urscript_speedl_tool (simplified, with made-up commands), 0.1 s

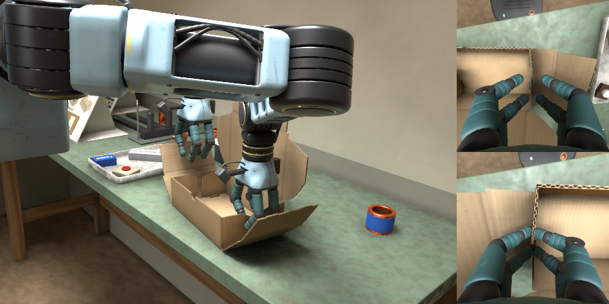R 69 404 783, 2 100 1, -56 0 83, 0, tips 19 -7 130, 19 7 125, -19 7 130, -19 -5 130. L -67 331 974, -1 100 -1, -53 0 85, 26, tips 18 20 130, 19 -22 131, -19 -14 131, -19 13 130. Base. Camera 454, 1 32 95, 100 -4 0

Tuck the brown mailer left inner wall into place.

right: speedl(in_tool([0.000, 0.000, 0.000, 0.00, 0.00, 0.00]), a=5)
right: rq_move(255)
right: set_thumb([0.000, 0.000, 0.000])
right: set_index([0.000, 0.000, 0.000])
right: set_middle([0.000, 0.000, 0.000])
right: set_ring([0.000, 0.000, 0.000])
left: speedl(in_tool([-0.016, 0.207, -0.020, 0.13, 0.00, 0.01]), a=5)
left: rq_move(192)
left: set_thumb([0.000, 0.010, 0.010])
left: set_index([0.000, 0.000, 0.000])
left: set_middle([0.000, -0.012, 0.010])
left: set_ring([0.000, 0.000, 0.000])
set_base([0.000, 0.000, 0.00])
